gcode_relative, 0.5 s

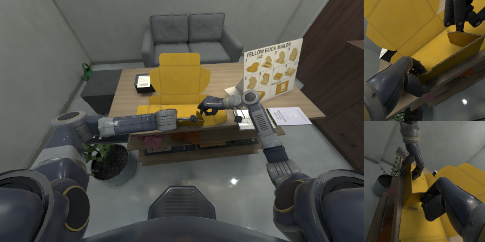R 509 -103 48, 11 41 -91, 24 88 42, 0, tips 21 44 80, 17 48 124, 6 44 74, -10 40 66, -22 39 60. L 465 41 16, 3 -1 -100, -100 -4 -3, 31, tips 15 -23 124, 21 -70 125, 4 -70 125, -13 -71 122, -28 -72 109. Base. Head 0 54. Camera 104 -1 552, 58 0 -81, 0 -100 0

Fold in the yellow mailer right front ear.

T1 G91 G1 X-20.2 Y28.0 Z-7.1 A-0.7 B0.3 C3.9 S0.0
T1 M100 (index) -0.4 1.0 0.3
T2 G91 G1 X0.0 Y0.0 Z0.0 A0.0 B0.0 C0.0 S31.3
T2 M100 (index) -0.9 0.1 -0.3
